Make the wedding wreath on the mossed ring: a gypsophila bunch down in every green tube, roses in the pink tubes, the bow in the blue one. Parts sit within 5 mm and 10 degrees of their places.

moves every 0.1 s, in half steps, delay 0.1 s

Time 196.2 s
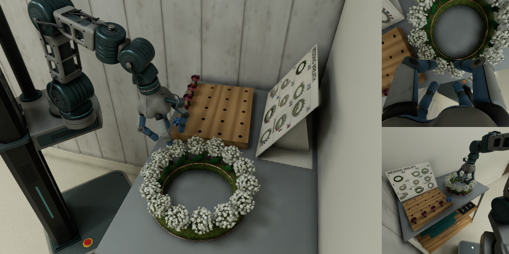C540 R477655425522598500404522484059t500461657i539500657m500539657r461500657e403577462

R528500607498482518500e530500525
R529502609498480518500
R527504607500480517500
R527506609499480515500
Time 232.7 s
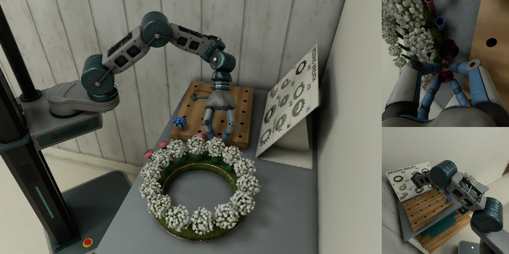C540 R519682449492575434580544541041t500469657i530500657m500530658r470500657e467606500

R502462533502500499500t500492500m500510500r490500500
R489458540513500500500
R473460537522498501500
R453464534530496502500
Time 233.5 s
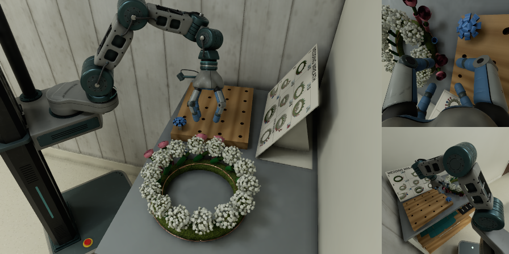C540 R509670462495588453578532553073t500454657i546500657m500547658r454500657e448587495

R421490529540494500500
R427496522538494499500
R441502519535494498500
R457510516532494499500
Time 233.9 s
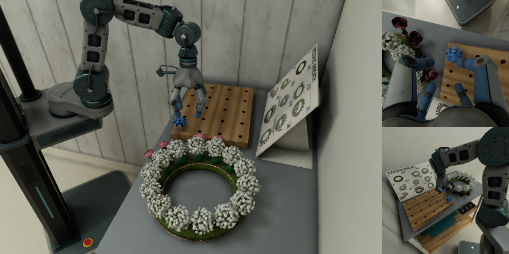C540 R491667469498598481575514564073t500454657i546500657m500547658r454500657e426579483

R470516507525496499500
R486520503519498499500
R494518502513498500500
R496512501
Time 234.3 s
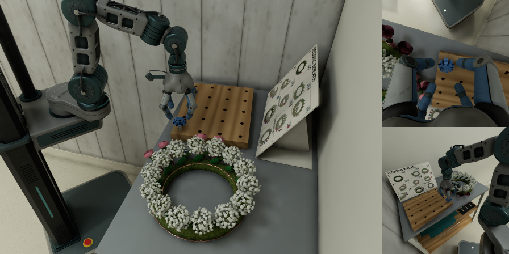C540 R485670472500600497573502568073t500454657i546500657m500547658r454500657e418578477

hold
hold
hold
R499516498t500504500i495500500m500495500r504500500
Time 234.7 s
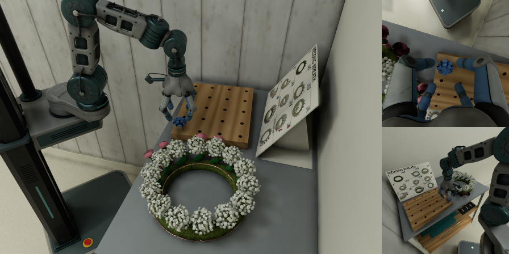C540 R485672472500600500573500569073t500454657i546500657m500547658r454500657e419578476

R499532498
R499540498t500504500m500495500r504500500
R500538500t500504500i495500500m500495500r504500500
R498528501t500504500i496500500m500495500r504500500
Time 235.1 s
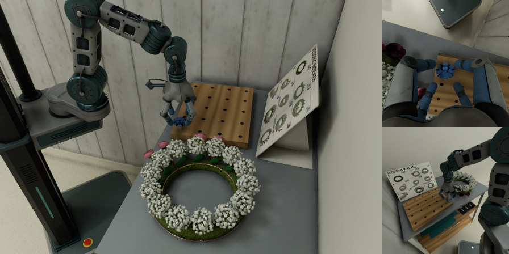C540 R484678472500600500573500569064t500458657i542500657m500542658r458500657e421578476

R500518500t500504500i496500500m500495500r504500500
R500508500t500504500i496500500m500495500r504500500
Rt500504500i496500500m500495500r504500500
R500500500t500504500i496500500m500495500r504500500
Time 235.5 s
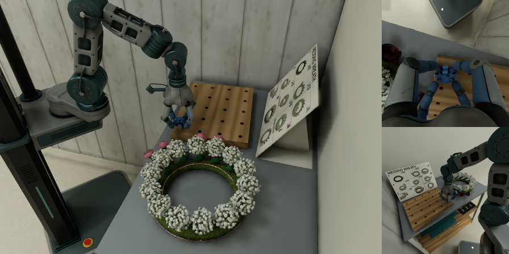C540 R484682472500600500573500569053t500464657i537500657m500536658r463500657e423579476

Rt500504500i496500500m500495500r504500500
Rt500504500i496500500m500495500r504500500
Rt500499500i496500500m500500499r504500500
Rt500500501i499500500m500498499r499500500
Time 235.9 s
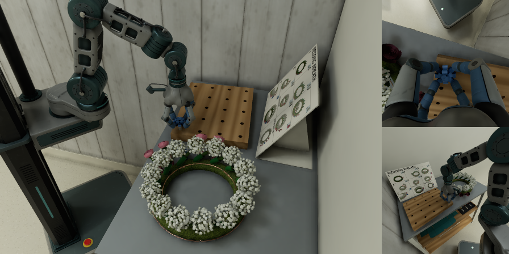C540 R484682472500600500573500569046t500467657i533500657m500532658r467500657e423579476

R500498500t500503499i495500499m500493498r504500499
R500490500t500507498i491500497m500488497r509500497
R500478500t500509496i487500495m500486495r513500495
R500460500t500508497r512500496
